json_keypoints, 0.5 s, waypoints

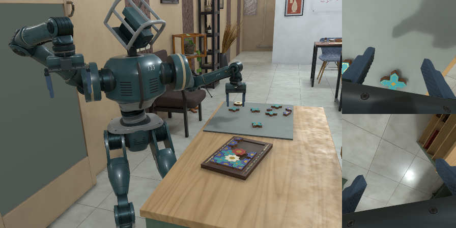R 412 -291 1153, 0 0 -100, 0 100 0, 110. L 20 560 878, 1 1 -100, -49 -87 -1, 74. Base. Camera 1427 -256 1384, -90 28 -32, 31 95 -5
{"right": {"points": [412.4, -290.6, 1273.4, 412.5, -355.5, 1153.4, 412.5, -225.5, 1153.5]}, "left": {"points": [19.3, 558.6, 998.0, -3.0, 518.8, 877.4, 43.2, 600.9, 878.6]}, "base": [0.0, 0.0, 0.000]}

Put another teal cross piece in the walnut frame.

{"right": {"points": [412.5, -290.7, 1273.7, 412.6, -355.6, 1153.7, 412.6, -225.6, 1153.8]}, "left": {"points": [-56.3, 597.5, 981.9, -76.2, 557.3, 861.0, -36.2, 642.6, 862.8]}, "base": [0.0, 0.1, 0.000]}
